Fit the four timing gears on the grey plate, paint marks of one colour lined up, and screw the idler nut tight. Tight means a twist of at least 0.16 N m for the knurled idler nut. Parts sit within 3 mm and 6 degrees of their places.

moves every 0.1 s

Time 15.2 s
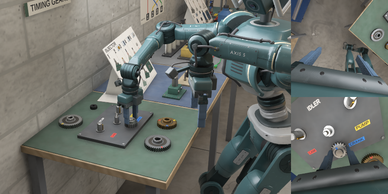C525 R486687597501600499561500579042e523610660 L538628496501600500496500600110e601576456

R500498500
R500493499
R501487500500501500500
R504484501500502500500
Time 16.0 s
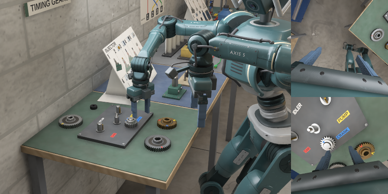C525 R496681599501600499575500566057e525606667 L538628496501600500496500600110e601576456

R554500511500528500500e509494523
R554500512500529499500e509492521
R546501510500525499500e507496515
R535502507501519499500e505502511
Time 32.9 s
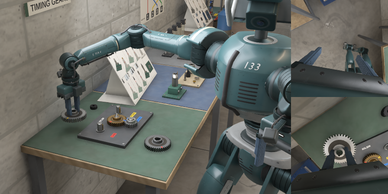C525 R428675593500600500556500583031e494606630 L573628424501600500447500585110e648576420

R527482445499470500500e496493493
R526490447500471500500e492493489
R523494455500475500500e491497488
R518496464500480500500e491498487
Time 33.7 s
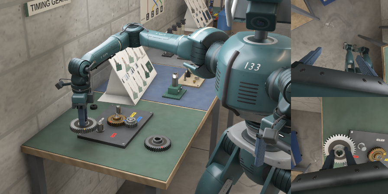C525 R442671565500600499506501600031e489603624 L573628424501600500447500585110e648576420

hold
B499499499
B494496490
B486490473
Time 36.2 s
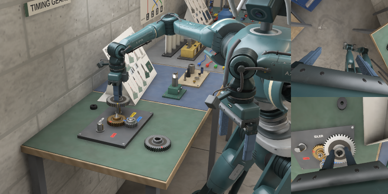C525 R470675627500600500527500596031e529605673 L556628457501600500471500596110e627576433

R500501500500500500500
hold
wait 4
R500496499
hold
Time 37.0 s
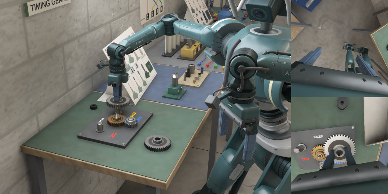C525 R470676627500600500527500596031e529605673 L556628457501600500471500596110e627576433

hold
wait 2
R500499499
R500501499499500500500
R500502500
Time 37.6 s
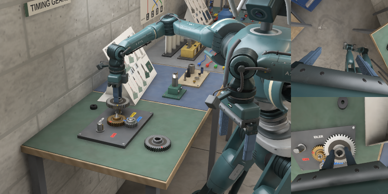C525 R470677627500600499527501596031e529605672 L556628457501600500471500596110e627576433

R500502500
R500502500
R501502499
R501502500
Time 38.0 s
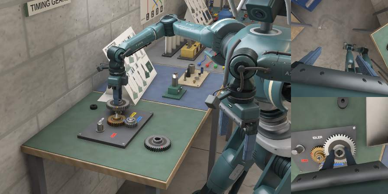C525 R470680626500600499527501596031e529606672 L556628457501600500471500596110e627576433

R501502500
R500503500
R500503499
R500502499
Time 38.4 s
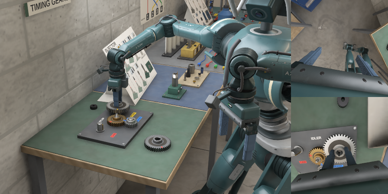C525 R470682627500600499527501596031e528606672 L556628457501600500471500596110e627576433

R501501499
R501502499
R501503499
R500503499
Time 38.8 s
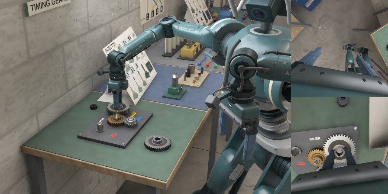C525 R470685627500600499527501596031e528607672 L556628457501600500471500596110e627576433

R500503499
R501502499
R501502500
R501502500
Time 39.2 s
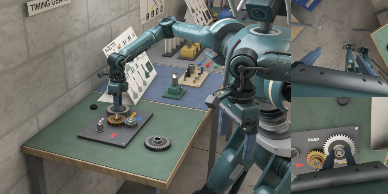C525 R470687627500600499527501596031e527608671 L556628457501600500471500596110e627576433

hold
R500498499
hold
hold
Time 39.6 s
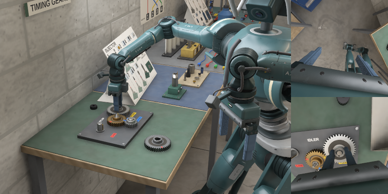C525 R470687627500600499527501596031e527608671 L556628457501600500471500596110e627576433

R501500499500500500526
R500499499
R501496500
R501493501
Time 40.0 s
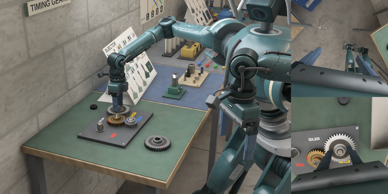C525 R470686626500600499527501596057e527608671 L556628456501600500471500596110e627576433

R503486498500503500500
R506480493500507500500
R512482483500515500500
R520488472500523499500
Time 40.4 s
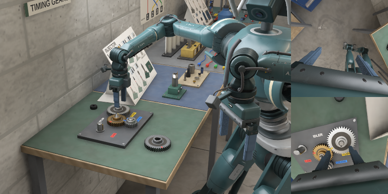C525 R474679621500600499542501591057e528606672 L556628457501600500471500596110e627576433

R527494461500532499500e493495493
R533498453500540500500e488495488
R535500450500543500500e484496484
R536500450500544499500
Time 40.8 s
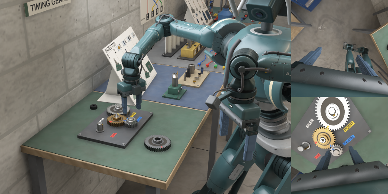C525 R486678604499600500580501560057e523604667 L556629457501600500471500596110e627576433

R536499449500544499500
R536500450500544499500
R535500450500544500500
R534501452500542499500
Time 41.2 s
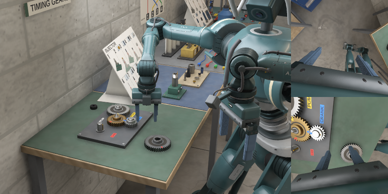C525 R503678579500600500600500492057e513605654 L556628457501600500471500596110e627576433

R529502460500536499500
R522505469500529500500e485502469
R513511481500518500500
R506516491499509500500
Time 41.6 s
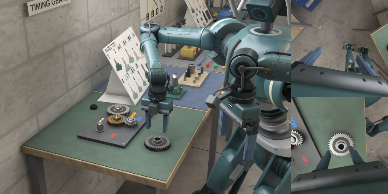C525 R511680568500600501591500459057e506607641 L556628456501600500471500596110e627576433

R502516497
R501511499
R500505500500500500500
R500502500
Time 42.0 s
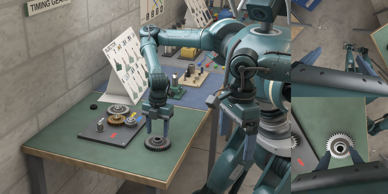C525 R511686567500600500590500456057e506610640 L556628456501600500471500596110e627576433

hold
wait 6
R500503499
R501506498501500500500
R501510499
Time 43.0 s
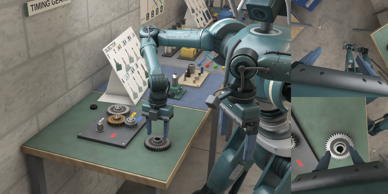C525 R511686566500600500590500456057e505611639 L556628457501600500471500596110e627576433

R500512500
R500511500
R500508500500500500460
R500504500500500500460
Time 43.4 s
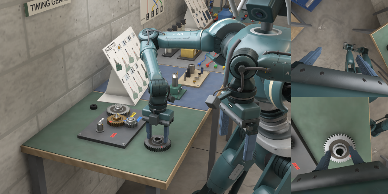C525 R512691566500600501590500456057e505613638 L556628457501600500471500596110e627576433

R500502500500500500460
R500501500500500500460
R500500500500500500461
hold
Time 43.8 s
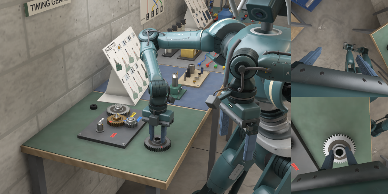C525 R512692566500600501590500456035e505613638 L556628456501600500471500596110e627576433

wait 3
R499496500
R498490501500498500500
R492480502499492500500
R484471505499484500500
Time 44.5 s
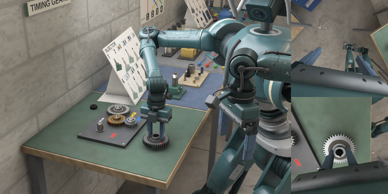C525 R509687567501600500593500464035e506611639 L556628457501600500471500596110e627576433

R472465509500473500500
R463467513500464500500
R456476515499457501500
R453485517499453501500e505490510
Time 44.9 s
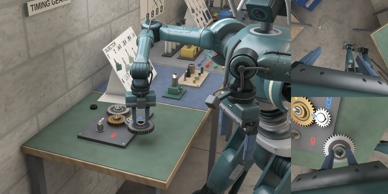C525 R493676573501600500598499519035e508605645 L556628457501600500471500596110e627576433

R451492518500452500500e502495504
R451495517500452500500e500500500
R452497517500451501500e499501498
R453498518500451501500e497501494
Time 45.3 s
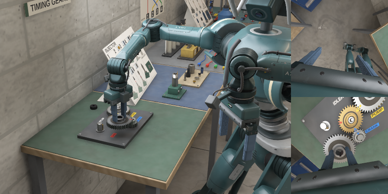C525 R472675581501600500562499579035e508604646 L556628457501600500471500596110e627576433

R454497517500453500500e497502493
R457496516500457500500e495502489
R465497512500465501500e495502489
R475497508500474501500e496502491
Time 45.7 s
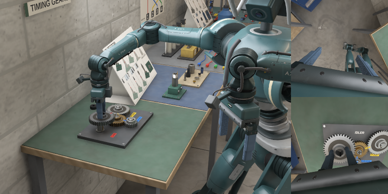C525 R456676588501600500510500600035e507605642 L556628457501600500471500596110e627576433

R487499504500485501500e497502494
R495500501e499501497
R500500500500498500500e499500498
R501499499500499500500
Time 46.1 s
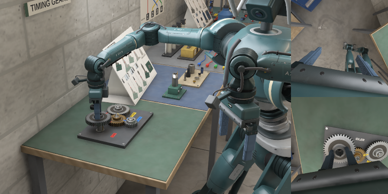C525 R453677588501600500500500600035e506606641 L556628457501600500471500596110e627576433

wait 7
R501496500
hold
hold
hold
R501497499
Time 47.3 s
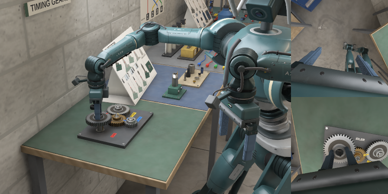C525 R453677588500600500500500600035e506606641 L556628457501600500471500596110e627576433

R503498499500501501500
R504500498499501501500
R503501499
R502502500
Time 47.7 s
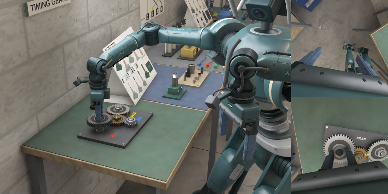C525 R454678588499600499501501600035e506607642 L556628457501600500471500596110e627576433

R501503500
R500503500
R500502500
R501503500
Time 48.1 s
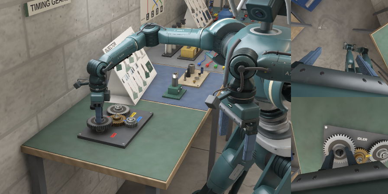C525 R454681588499600499501501600035e506608641 L556628457501600500471500596110e627576433

R501502500
R501502500
R501503500
R501503500
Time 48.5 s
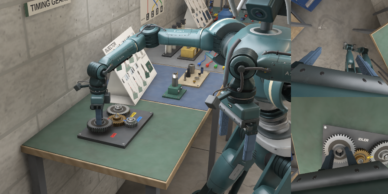C525 R454683588499600499501501600035e506609641 L556628457501600500471500596110e627576433

R501503500
R501502500
R501502500
R501503500
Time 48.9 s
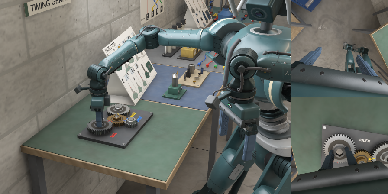C525 R454685588499600499501501600035e506610641 L556628457501600500471500596110e627576433

R501503500
R501502500
hold
hold
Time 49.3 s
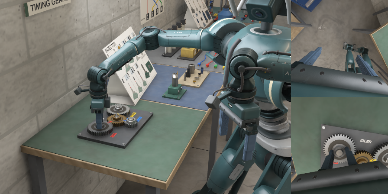C525 R454687588499600499501501600035e506611640 L556628457501600500471500596110e627576433

R501500500500500500522
R501499500
R501496500
R500493501
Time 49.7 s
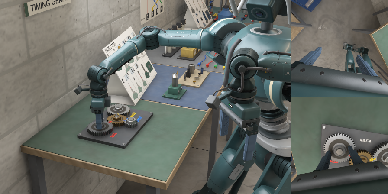C525 R455686588499600499501501600057e506611640 L556628456501600500471500596110e627576433

R500488501
R500484503500501500500
R498487510500504500500
R495494522500508500500
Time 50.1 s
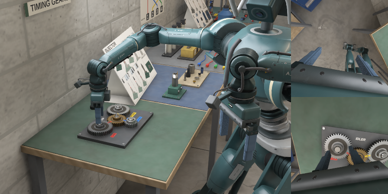C525 R454681591499600499505501600057e507608643 L556628456501600500471500596110e627576433

R491499537500514499500
R488500549500518499500
R487500557501521500500
R487500561501523500500
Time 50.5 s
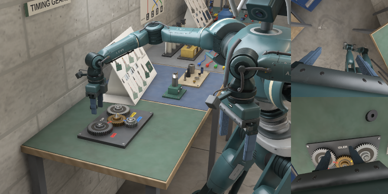C525 R449681612500600500533500595057e511609651 L556628457501600500471500596110e627576433

R486500561500523499500e511498517
R486501560500523499500
R487503554501520500500
R489507546501517500500
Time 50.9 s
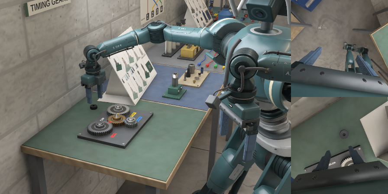C525 R444682637501600500561499579057e514609656 L556628457501600500471500596110e627576433

R492514531500512500500
R496519518500507500500
R498518508
R499512502
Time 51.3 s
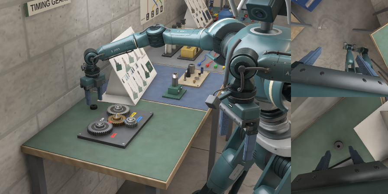C525 R442689644501600500568499573057e514613655 L556628457501600500471500596110e627576433

hold
R500502500
hold
hold
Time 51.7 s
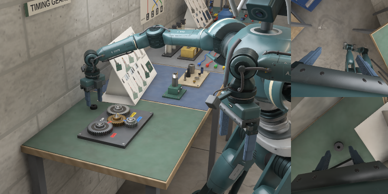C525 R442690644501600500568499574057e513614655 L556628456501600500471500596110e627576433

hold
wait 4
R497502502500501500500
R495505503
R496510502
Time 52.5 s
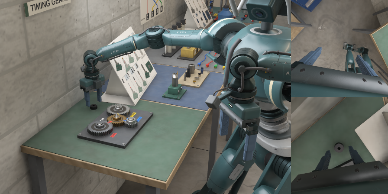C525 R441691645501600500568499573057e513615653 L556628457501600500471500596110e627576433

R498512501
R499511501
R499507500500500501460
R500504500500500501460
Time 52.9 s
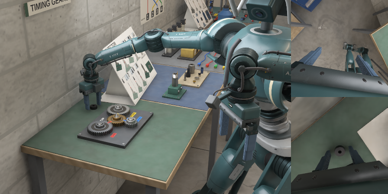C525 R440695645501600500568500573057e512617651 L556628456501600500471500596110e627576433

R501502500500500500460
hold
hold
R500500500500500500460
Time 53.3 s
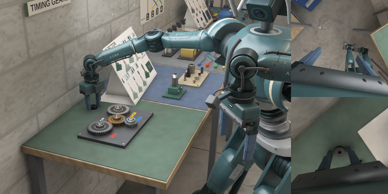C525 R441696645501600500568500573047e512617651 L556628456501600500471500596110e627576433

R500500500500500500460
R500500500500500500467
hold
hold
R500497500
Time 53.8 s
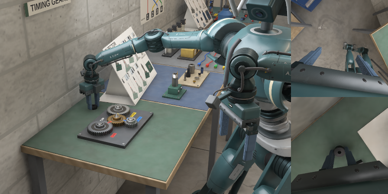C525 R441696645501600500568500573033e512617651 L556628456501600500471500596110e627576433

R500492499
R503484496500497500500
R507477491500493500500
R514471482500486500500
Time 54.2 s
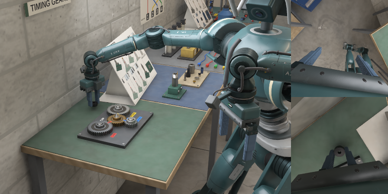C525 R442689643501600500565500576032e514614655 L556628457501600500471500596110e627576433

R521469472499478500500
R527474462499471500500
R532481456500466499500e508487512
R534489453500463499500e504491506
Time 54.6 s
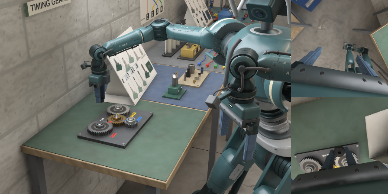C525 R452678628500600500529500596032e519607662 L556628457501600500471500596110e627576433

R535495453499463499500e502496502
R533499456499465499500e500498499
R529500460499469499500e496499495
R522501469500476499500e496500495
